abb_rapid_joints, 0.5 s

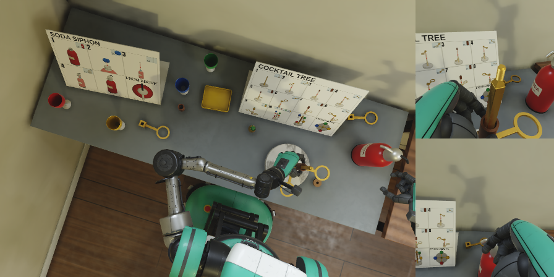R joints 31 105 10 111 107 -69 54, 465 -340 384, 17 45 -88, 94 -35 1, 24, tips 15 20 124, 16 74 125, 6 44 74, -10 40 66, -21 39 60. L joints 89 32 -71 125 51 -70 106, 440 -102 236, -1 -66 -75, -100 1 0, 12, tips 15 -27 124, 15 -65 125, 7 -45 63, -10 -43 56, -22 -42 51. Torso joints 222. Base. Camera 368 242 1414, 6 1 -100, 29 -96 1
T_ROB_R: MoveAbsJ [30.9,104.7,9.6,110.7,106.6,-69.0,54.5], vmax, fine, tool0;
T_ROB_R: g_MoveTo 24.4;
T_ROB_R: Set_thumb [14.8,19.6,124.1];
T_ROB_R: Set_index [15.6,74.2,124.9];
T_ROB_R: Set_middle [6.1,43.8,74.0];
T_ROB_R: Set_ring [-9.6,39.8,65.8];
T_ROB_R: Set_little [-21.2,38.9,59.5];
T_ROB_L: MoveAbsJ [88.6,32.5,-70.8,124.7,50.8,-70.5,105.8], vmax, fine, tool0;
T_ROB_L: g_MoveTo 12.2;
T_ROB_L: Set_thumb [14.8,-27.5,123.6];
T_ROB_L: Set_index [15.0,-64.7,124.9];
T_ROB_L: Set_middle [6.7,-44.6,62.7];
T_ROB_L: Set_ring [-9.8,-42.8,56.0];
T_ROB_L: Set_little [-21.8,-41.7,51.1];
Set_torso [221.6];
Set_base [0.0,0.0,0.0];

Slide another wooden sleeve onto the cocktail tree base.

T_ROB_R: MoveAbsJ [37.0,104.2,2.6,112.2,102.8,-68.4,59.2], vmax, fine, tool0;
T_ROB_R: g_MoveTo 24.2;
T_ROB_R: Set_thumb [14.6,19.7,124.1];
T_ROB_R: Set_index [15.6,74.4,124.9];
T_ROB_R: Set_middle [6.1,43.8,74.2];
T_ROB_R: Set_ring [-9.7,39.7,65.7];
T_ROB_R: Set_little [-20.9,38.8,59.6];
T_ROB_L: g_MoveTo 0.0;
T_ROB_L: Set_thumb [15.3,-37.6,120.9];
T_ROB_L: Set_index [16.9,-54.6,122.0];
T_ROB_L: Set_middle [6.6,-44.7,62.7];
T_ROB_L: Set_ring [-10.0,-42.2,56.2];
T_ROB_L: Set_little [-21.1,-40.9,51.9];
Set_base [0.3,-0.2,0.0];
